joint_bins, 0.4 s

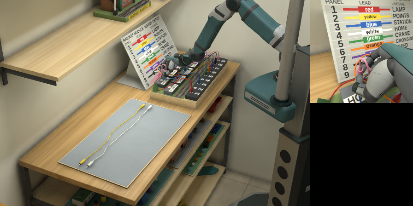R joints -23 49 106 -29 51, 642 285 922, 21 60 -78, 96 -27 5, 2, tips 18 34 107, 19 56 108, 7 45 63. Torso joints 697. Base. Camera -1199 1541 2102, 71 -47 -52, -55 -84 0

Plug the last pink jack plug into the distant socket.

139 88 141 160 130 0 128 128 128 128 128 128 128 128 128 128 128 128 128
